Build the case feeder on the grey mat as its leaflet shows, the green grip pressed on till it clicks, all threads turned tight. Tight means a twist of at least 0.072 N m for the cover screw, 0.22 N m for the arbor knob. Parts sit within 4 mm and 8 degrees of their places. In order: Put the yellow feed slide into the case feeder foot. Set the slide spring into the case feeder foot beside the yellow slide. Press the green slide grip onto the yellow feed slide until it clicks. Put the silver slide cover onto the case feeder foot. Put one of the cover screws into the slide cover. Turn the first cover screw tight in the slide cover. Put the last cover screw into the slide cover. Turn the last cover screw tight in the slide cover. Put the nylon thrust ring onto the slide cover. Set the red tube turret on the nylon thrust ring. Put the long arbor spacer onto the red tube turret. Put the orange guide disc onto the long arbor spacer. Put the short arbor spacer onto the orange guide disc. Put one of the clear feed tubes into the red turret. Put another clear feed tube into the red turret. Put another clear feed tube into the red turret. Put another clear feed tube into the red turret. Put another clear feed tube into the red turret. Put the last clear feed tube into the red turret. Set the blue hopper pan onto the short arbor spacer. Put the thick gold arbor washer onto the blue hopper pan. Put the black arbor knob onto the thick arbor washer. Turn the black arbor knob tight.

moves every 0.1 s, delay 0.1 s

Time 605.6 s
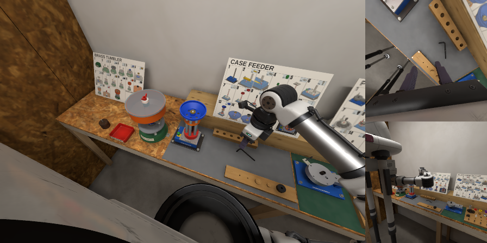C551 R566617317499600501573500569046e595574230

R539531471499488499500e489516458
R539531471500488500500e487514462
R539531472500488500500
R539529472500487499500
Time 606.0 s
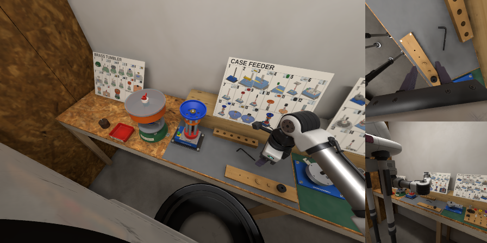C551 R580627307499600500561500579046e591578218

R539530472500487499500
R538530472500488499500
R537529473500489500500e487508479
R531524477500490500500
